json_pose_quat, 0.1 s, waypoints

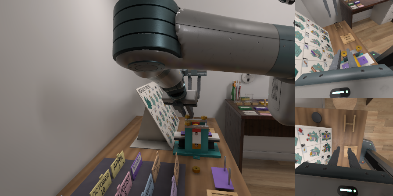R 453 -272 177, 0 1 -100, -100 -8 0, 32. L 436 -2 145, -6 -76 -65, -100 8 0, 23. Camera 281 793 363, 39 -90 -17, -92 -39 -3
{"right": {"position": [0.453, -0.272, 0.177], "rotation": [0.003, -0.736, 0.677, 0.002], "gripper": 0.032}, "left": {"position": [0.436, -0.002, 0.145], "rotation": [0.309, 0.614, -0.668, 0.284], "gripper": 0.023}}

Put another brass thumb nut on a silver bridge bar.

{"left": {"rotation": [0.305, 0.619, -0.665, 0.286], "gripper": 0.034}}
